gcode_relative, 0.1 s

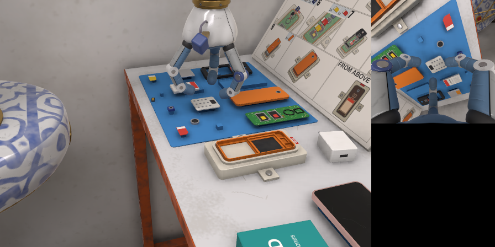R 473 -4 48, -1 -1 -100, -44 90 0, 51, tips 0 -34 135, 28 17 135, -29 17 135. Camera 228 -538 337, 30 80 -52, 93 -36 -1

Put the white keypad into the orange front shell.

G91 G1 X-0.3 Y3.9 Z-4.5 A0.0 B0.0 C0.0 S52.0
